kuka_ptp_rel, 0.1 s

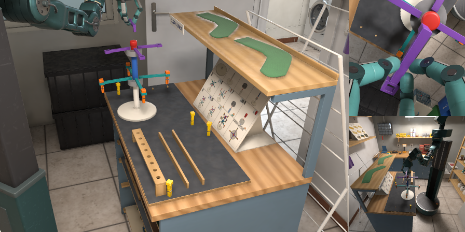R joints -14 60 78 -38 -106 -144, 644 58 416, 5 -6 -100, -72 69 -8, 12, tips 0 -19 152, 10 6 151, -11 6 151. Torso joints 837. Base. Camera -601 -793 834, 77 39 -51, 46 -89 1

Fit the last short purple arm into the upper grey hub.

PTP_REL {A1 -0.11, A2 -0.25, A3 -0.95, A4 1.48, A5 0.71, A6 0.67}
GRIP(0.0)
SET_index({index_x 0.9, index_y -0.1, index_z -0.8})
